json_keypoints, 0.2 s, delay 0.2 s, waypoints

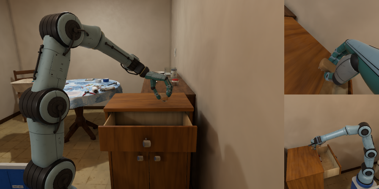R 660 508 215, 27 -4 -96, 95 18 26, 32, tips 18 27 148, 25 77 149, 5 77 149, -15 77 145, -33 73 130. Camera 605 -524 495, -6 96 -26, 100 6 -3
{"arm": {"points": [628.0, 513.2, 330.9, 635.7, 503.7, 208.8, 684.6, 512.8, 222.1], "thumb": [17.7, 27.5, 148.2], "index": [24.6, 76.8, 149.0], "middle": [5.2, 76.8, 149.5], "ring": [-15.4, 76.8, 144.8], "little": [-32.9, 73.1, 130.0]}}

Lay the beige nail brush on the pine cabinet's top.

{"arm": {"points": [626.7, 601.9, 324.7, 642.0, 594.8, 204.3, 677.8, 601.6, 214.4], "thumb": [16.4, 47.5, 143.3], "index": [24.9, 66.6, 146.2], "middle": [4.8, 70.5, 147.1], "ring": [-15.1, 74.3, 144.1], "little": [-32.8, 72.7, 130.0]}}
